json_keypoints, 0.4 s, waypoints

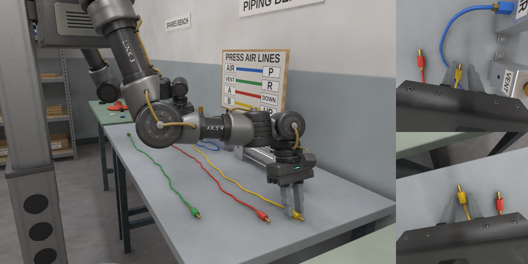R 434 -544 22, -2 -27 -96, -100 8 0, 26. L 518 227 46, 11 25 -96, 96 -27 5, 25. Base. Camera -84 -938 394, 50 82 -28, 86 -52 1
{"right": {"points": [437.1, -511.9, 137.2, 457.0, -545.7, 21.5, 411.6, -542.0, 21.6]}, "left": {"points": [503.7, 197.2, 161.9, 539.2, 220.6, 47.5, 495.9, 232.8, 45.4]}, "base": [0.0, 0.0, 0.000]}

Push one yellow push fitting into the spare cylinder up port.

{"right": {"points": [437.3, -513.6, 132.3, 457.2, -547.4, 16.6, 411.8, -543.8, 16.7]}, "left": {"points": [510.4, 198.8, 133.3, 540.5, 223.3, 17.6, 497.0, 234.5, 17.3]}, "base": [-0.1, 0.0, 0.000]}
